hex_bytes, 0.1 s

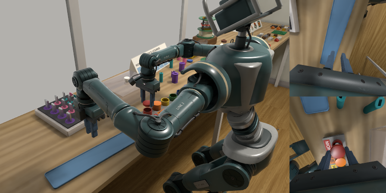R 15 592 980, 0 100 1, -74 0 67, 44. L -187 532 677, -1 100 0, 73 1 -68, 21. Base. Camera 685, 0 50 87, 100 0 0

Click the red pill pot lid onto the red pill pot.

8097FD85D800800800B14800800800800800800CEB800800800
